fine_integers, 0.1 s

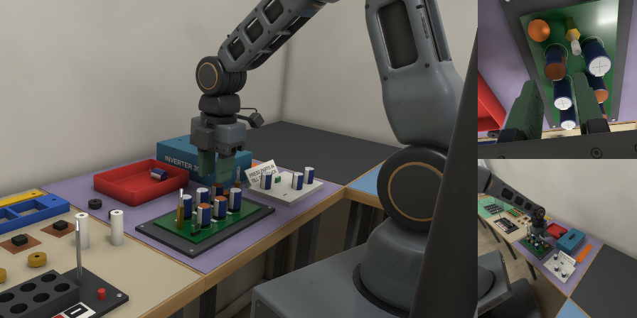R 442 88 85, 0 1 -100, -96 -28 0, 34. Base. Camera -208 537 378, 75 -58 -32, -59 -80 7
44190,8807,8518,-25069,18830,3,3356,0,0,0

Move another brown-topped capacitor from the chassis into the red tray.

44397,7721,5911,-25101,18833,-60,3356,-2,0,2
